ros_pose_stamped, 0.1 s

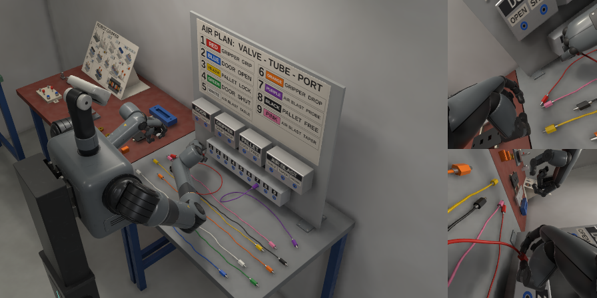R 608 210 79, 66 3 -75, 13 98 15, 1, tips 15 33 107, 25 56 109, 6 45 63, -14 43 57. L 487 394 114, 1 -1 -100, -98 -21 0, 9, tips 17 -29 108, 25 -64 109, 6 -44 75, -13 -40 67. Base. Camera -334 -1164 1485, 47 61 -63, 79 -61 0
right_pose: {position: {x: 0.6080, y: 0.2098, z: 0.0789}, orientation: {x: 0.086, y: 0.932, z: 0.050, w: 0.349}}
right_gripper: {position: 0.0011}
right_thumb: {thumb_x: 0.0149, thumb_y: 0.0331, thumb_z: 0.1069}
right_index: {index_x: 0.0248, index_y: 0.0565, index_z: 0.1089}
right_middle: {middle_x: 0.0056, middle_y: 0.0449, middle_z: 0.0633}
right_ring: {ring_x: -0.0136, ring_y: 0.0433, ring_z: 0.0570}
left_pose: {position: {x: 0.4868, y: 0.3941, z: 0.1145}, orientation: {x: 0.776, y: -0.630, z: 0.006, w: 0.002}}
left_gripper: {position: 0.0085}
left_thumb: {thumb_x: 0.0172, thumb_y: -0.0287, thumb_z: 0.1076}
left_index: {index_x: 0.0255, index_y: -0.0637, index_z: 0.1089}
left_middle: {middle_x: 0.0056, middle_y: -0.0437, middle_z: 0.0750}
left_ring: {ring_x: -0.0131, ring_y: -0.0400, ring_z: 0.0665}
base: {forward: 0.0000, left: 0.0000, turn_left: 0.000}

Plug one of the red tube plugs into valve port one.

right_pose: {position: {x: 0.6110, y: 0.2089, z: 0.0788}, orientation: {x: 0.089, y: 0.932, z: 0.049, w: 0.349}}
right_gripper: {position: 0.0000}
right_thumb: {thumb_x: 0.0191, thumb_y: 0.0459, thumb_z: 0.1013}
right_index: {index_x: 0.0238, index_y: 0.0435, index_z: 0.1006}
right_middle: {middle_x: 0.0056, middle_y: 0.0449, middle_z: 0.0632}
right_ring: {ring_x: -0.0135, ring_y: 0.0433, ring_z: 0.0569}
left_pose: {position: {x: 0.4868, y: 0.3941, z: 0.1145}, orientation: {x: 0.777, y: -0.629, z: 0.007, w: 0.001}}
left_gripper: {position: 0.0088}
left_thumb: {thumb_x: 0.0173, thumb_y: -0.0282, thumb_z: 0.1074}
left_index: {index_x: 0.0256, index_y: -0.0643, index_z: 0.1089}
left_middle: {middle_x: 0.0056, middle_y: -0.0437, middle_z: 0.0743}
left_ring: {ring_x: -0.0132, ring_y: -0.0400, ring_z: 0.0657}
